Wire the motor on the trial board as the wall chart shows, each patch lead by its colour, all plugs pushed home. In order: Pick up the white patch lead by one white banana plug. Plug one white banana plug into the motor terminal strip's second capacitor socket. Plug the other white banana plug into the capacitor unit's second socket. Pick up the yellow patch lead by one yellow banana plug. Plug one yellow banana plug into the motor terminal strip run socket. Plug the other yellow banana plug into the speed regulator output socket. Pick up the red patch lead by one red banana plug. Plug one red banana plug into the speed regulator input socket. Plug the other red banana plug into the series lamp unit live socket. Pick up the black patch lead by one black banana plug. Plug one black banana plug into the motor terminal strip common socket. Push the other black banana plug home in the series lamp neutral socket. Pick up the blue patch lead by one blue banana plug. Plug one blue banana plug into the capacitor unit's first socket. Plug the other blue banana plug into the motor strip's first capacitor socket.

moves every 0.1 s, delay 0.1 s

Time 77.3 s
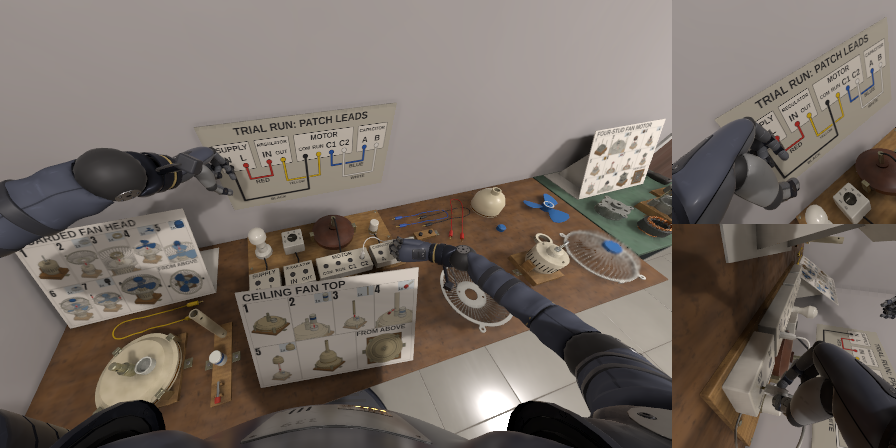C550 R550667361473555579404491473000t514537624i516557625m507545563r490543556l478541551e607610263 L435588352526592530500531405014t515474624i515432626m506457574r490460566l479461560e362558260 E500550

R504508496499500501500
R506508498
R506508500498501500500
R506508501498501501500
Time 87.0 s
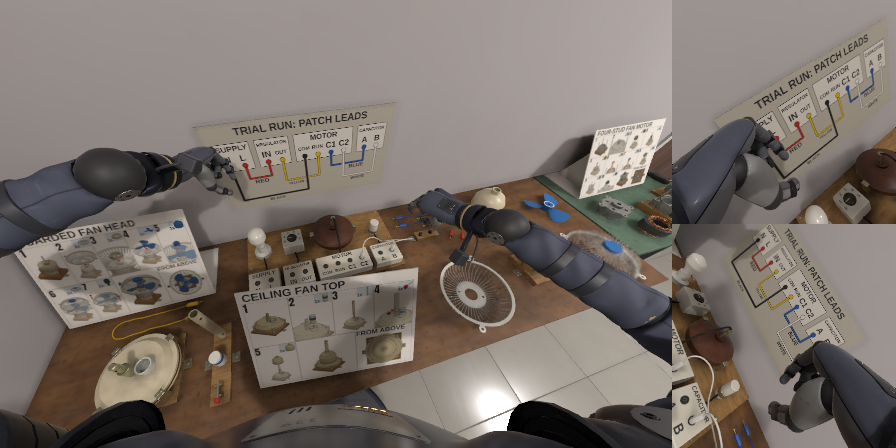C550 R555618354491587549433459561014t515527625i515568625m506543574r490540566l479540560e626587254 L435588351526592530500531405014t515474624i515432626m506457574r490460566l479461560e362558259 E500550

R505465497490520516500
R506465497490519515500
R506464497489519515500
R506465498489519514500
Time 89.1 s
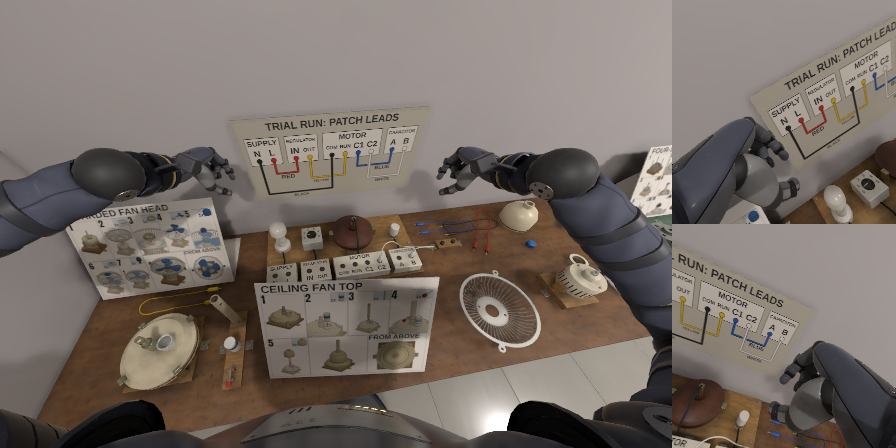C550 R560588351474592530501469595014t515527625i515568625m506543574r490540566l479540560e623588262 L435587351526592530500531405014t515474624i515432626m506457574r490460566l479461560e362558259 E500550

B500500562
B500500567
R499499500 B500500571
B500500575
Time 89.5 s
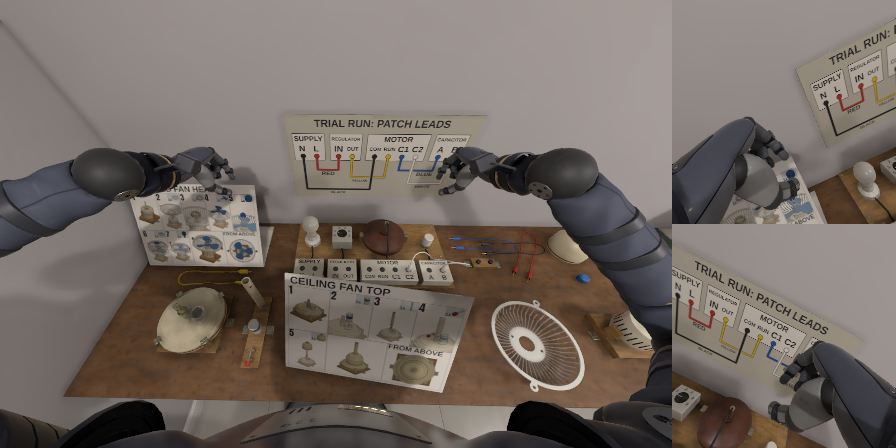C550 R560588351474592530501469595014t515527625i515568625m506543574r490540566l479540560e623588262 L434588351526592530500531405014t515474624i515432626m506457574r490460566l479461560e362558259 E500550

B500500578
L499500499 B500500580
B500500581
L500499499 B500500582
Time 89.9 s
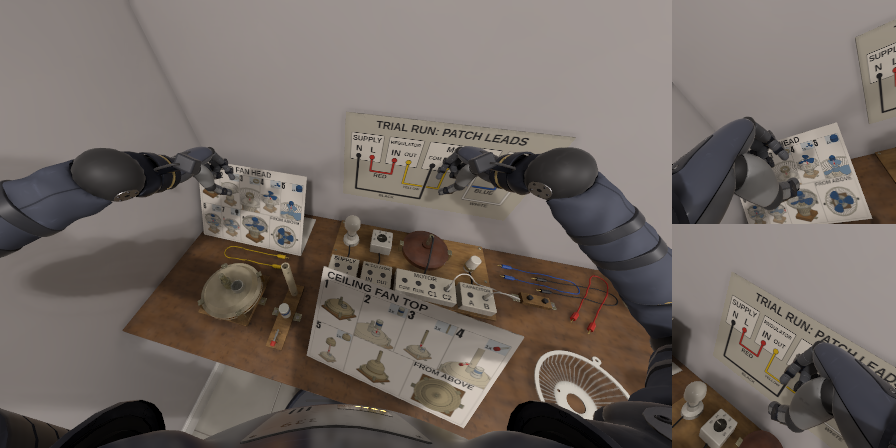C550 R560588351474592530501469595014t515527625i515568625m506543574r490540566l479540560e623588262 L434588351526592530500531405014t515474624i515432626m506457574r490460566l479461560e362558259 E500550

B500500583
B500500582
B500500580
B500500578
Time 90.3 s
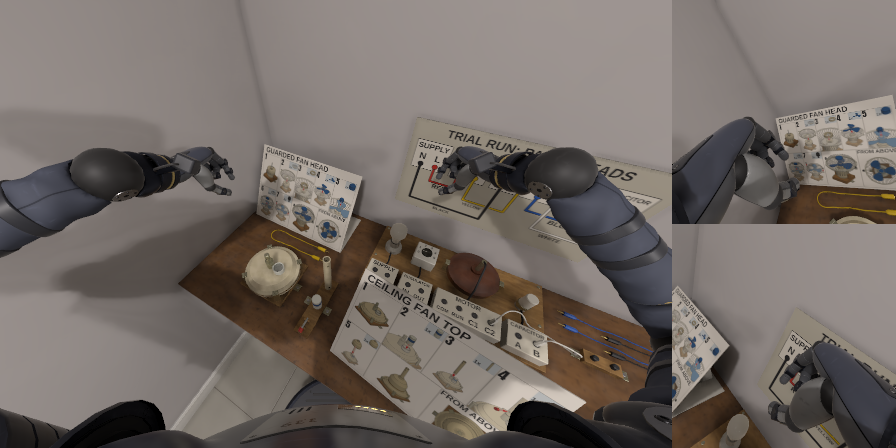C550 R560587351474592530501469595014t515527625i515568625m506543574r490540566l479540560e623588262 L434587351526592530500531405014t515474624i515432626m506457574r490460566l479461560e362558259 E500550

B500500575
B500500572
B500500567
B500500562
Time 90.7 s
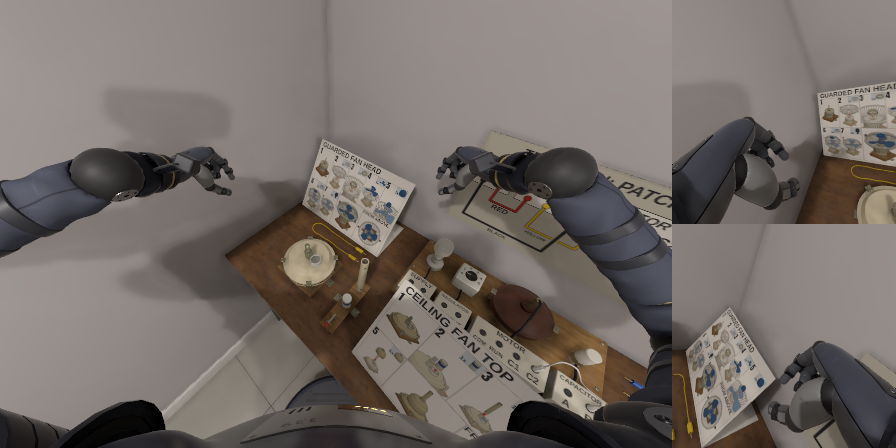C550 R560587351474592530501469595014t515527625i515568625m506543574r490540566l479540560e623588262 L434587351526592530500531405014t515474624i515432626m506457574r490460566l479461560e362558259 E500550

L501500500 B500500557
B500500551
B500500545
R501500499 L501500500 B500500538
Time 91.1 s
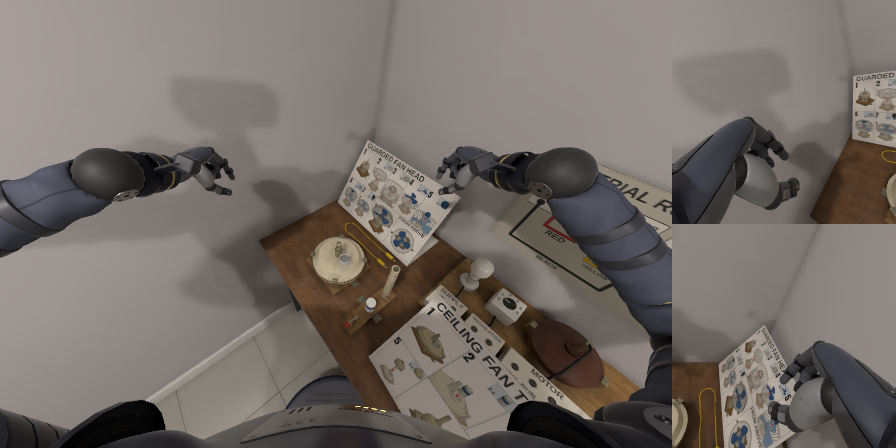C550 R560587351474592530501469595014t515527625i515568625m506543574r490540566l479540560e623588262 L434587351526592530500531405014t515474624i515432626m506457574r490460566l479461560e362558259 E500550

B500500531
B500500523
B500500515
R502500500 L502500500 B500500507
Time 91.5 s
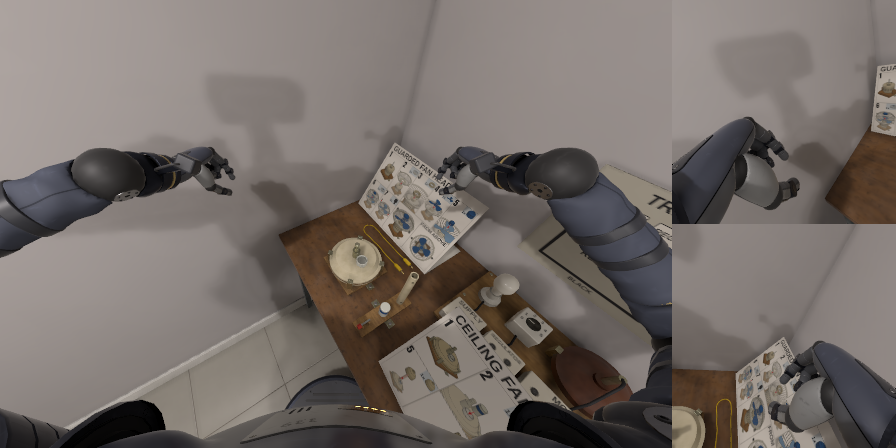C550 R560587351474592530501469595014t515527625i515568625m506543574r490540566l479540560e623588262 L435588351526592530500531405014t515474624i515432626m506457574r490460566l479461560e362558259 E500550

hold
hold
hold
hold
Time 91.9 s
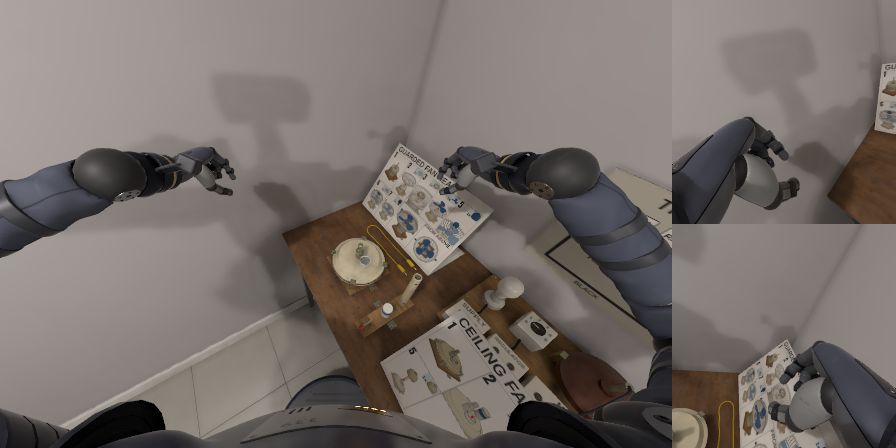C550 R560587351474592530501469595014t515527625i515568625m506543574r490540566l479540560e623588262 L435588351526592530500531405014t515474624i515432626m506457574r490460566l479461560e362558259 E500550

R499500500500499500500
R498503500500495499500
R496508500501490498500
R493517500501485496500
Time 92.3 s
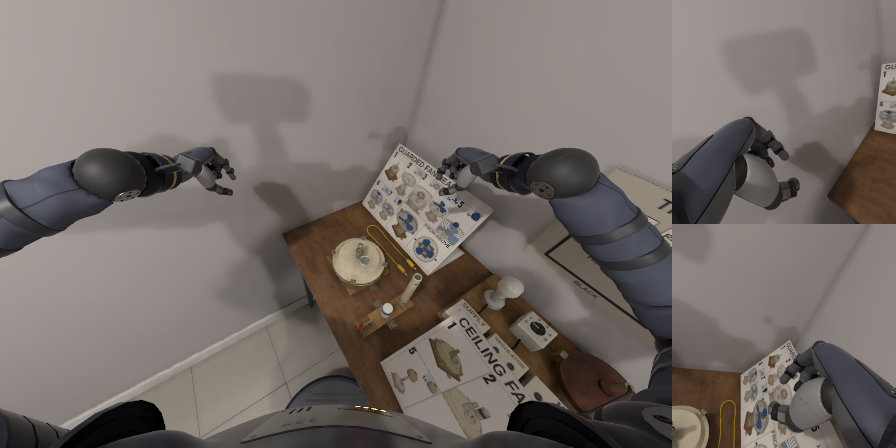C550 R560588351474592529495469595014t515527625i515568625m506543574r490540566l479540560e623588261 L435588351526592530500531405014t515474624i515432626m506457574r490460566l479461560e362558259 E500550

R490524501501481495500
R489532502502478494500
R488538502502475493500
R488540502502474493500
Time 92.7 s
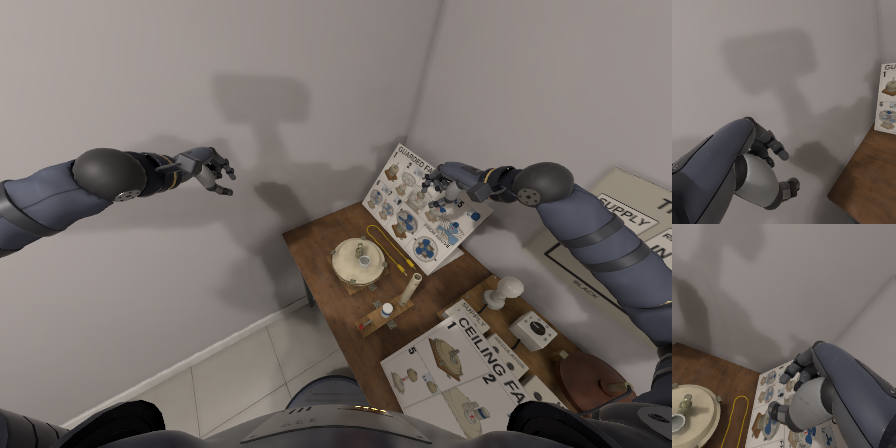C550 R555601351474594522465469588014t515527625i515568625m506543574r490540566l479540560e624589259 L435588351526592530500531405014t515474624i515432626m506457574r490460566l479461560e362558259 E500550

R490541503501475493500
R492542503501475492500
R494542502501474492500
R496542502501474492500
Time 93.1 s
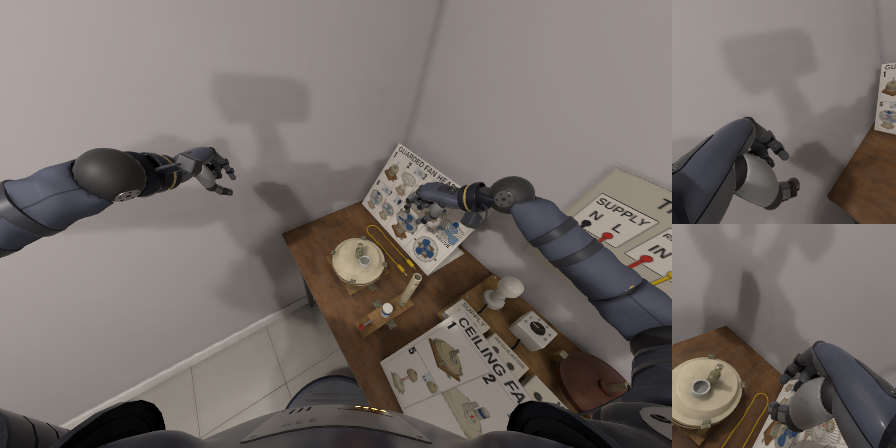C550 R551619352478596514431474567014t515527625i515568625m506543574r490540566l479540560e620593263 L435588351526592530500531405014t515474624i515432626m506457574r490460566l479461560e362558259 E500550

R497542502501475492500
R499540501500475492500
R501539501500474493500
R502537501500474493500
